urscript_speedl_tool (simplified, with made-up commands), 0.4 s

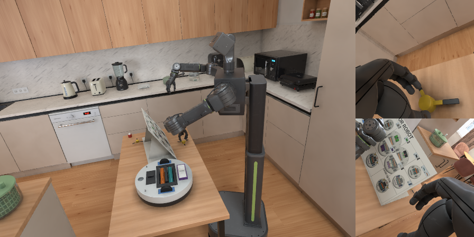R -103 493 1673, 0 100 0, -70 0 -72, 45, tips 13 10 104, 20 68 105, 6 68 105, -8 34 56, -18 33 50. L -43 787 1359, 0 100 0, -75 0 -66, 34, tips 12 -16 104, 20 -63 105, 5 -63 105, -8 -33 56, -18 -33 50. Base. Camera 1661, -4 41 91, 99 11 0

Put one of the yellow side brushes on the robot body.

right: speedl(in_tool([0.000, 0.000, 0.000, 0.00, 0.00, 0.00]), a=5)
right: rq_move(111)
right: set_thumb([0.000, 0.000, 0.000])
right: set_index([0.000, 0.000, 0.000])
right: set_middle([0.000, 0.000, 0.000])
right: set_ring([0.000, 0.000, 0.000])
right: set_little([0.000, 0.000, 0.000])
left: speedl(in_tool([0.001, 0.000, 0.018, 0.01, 0.00, -0.01]), a=5)
left: rq_move(194)
left: set_thumb([0.000, -0.011, 0.000])
left: set_index([0.000, 0.018, 0.000])
left: set_middle([0.000, 0.014, 0.000])
left: set_ring([0.000, 0.000, 0.000])
left: set_little([0.000, 0.000, 0.000])
set_base([0.000, 0.000, 0.000])
